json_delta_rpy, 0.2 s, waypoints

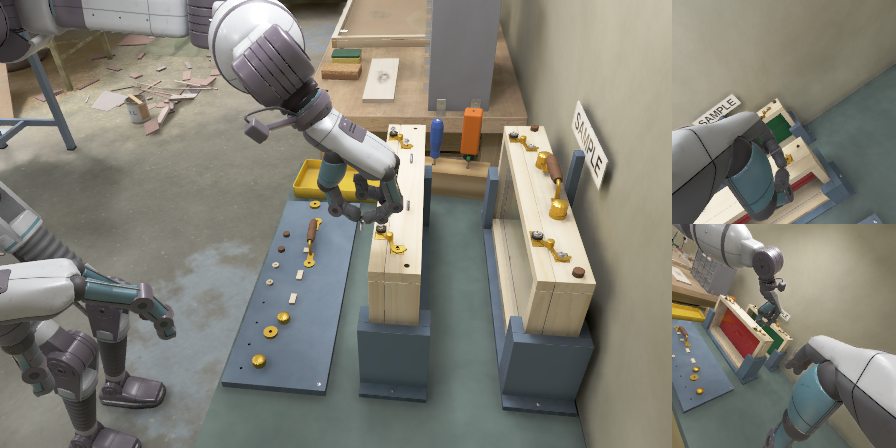R 620 -515 347, 25 15 -96, 84 46 29, 119, tips 21 -14 152, 30 130 154, 6 130 155. L 868 -215 303, -2 1 -100, -100 3 2, 0, tips 24 -46 133, 28 -69 136, 9 -54 84. Base. Camera 952 -829 783, -16 77 -62, 99 15 -6

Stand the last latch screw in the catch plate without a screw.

{"right": {"position": {"x": -0.1, "y": -0.7, "z": -1.0}, "rotation": {"roll": 0.1, "pitch": 0.0, "yaw": 0.0}, "thumb": {"thumb_x": -0.1, "thumb_y": 0.1, "thumb_z": 0.0}}, "left": {"position": {"x": 40.3, "y": 2.9, "z": -12.3}, "rotation": {"roll": 0.0, "pitch": -0.9, "yaw": 1.3}, "thumb": {"thumb_x": 0.6, "thumb_y": -2.8, "thumb_z": -1.1}, "index": {"index_x": 0.4, "index_y": 2.8, "index_z": -1.3}, "middle": {"middle_x": 0.0, "middle_y": 0.0, "middle_z": 0.6}}, "base": {"forward": 0.2, "left": 0.1, "turn_left": 0.0}}
